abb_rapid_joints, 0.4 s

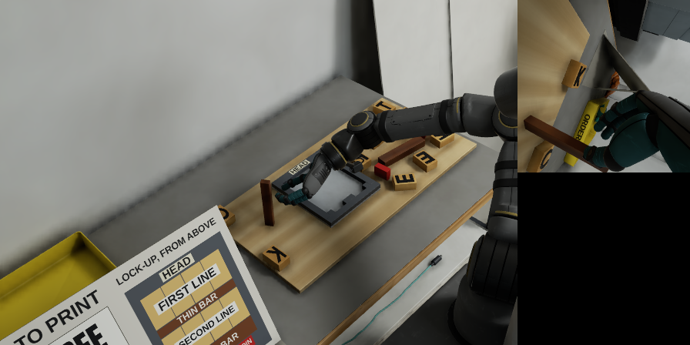R joints 68 56 72 105 21 45 -171, 523 74 119, 73 47 -50, -54 84 0, 20, tips 13 23 105, 18 55 105, 3 56 105. Torso joints 522. Base. Camera -239 719 1082, 59 -45 -67, -67 -74 -9
MoveAbsJ [68.4,55.6,71.5,105.3,20.8,45.0,-171.4], vmax, fine, tool0;
g_MoveTo 20.2;
Set_thumb [12.8,22.8,104.6];
Set_index [17.8,55.5,105.0];
Set_middle [3.3,55.6,105.3];
Set_torso [522.1];
Set_base [0.0,0.0,0.0];

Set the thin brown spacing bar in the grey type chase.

MoveAbsJ [61.5,63.6,71.4,97.9,11.6,44.2,-166.0], vmax, fine, tool0;
g_MoveTo 18.9;
Set_thumb [12.9,24.2,104.6];
Set_index [17.8,54.4,105.0];
Set_middle [3.3,54.1,105.3];
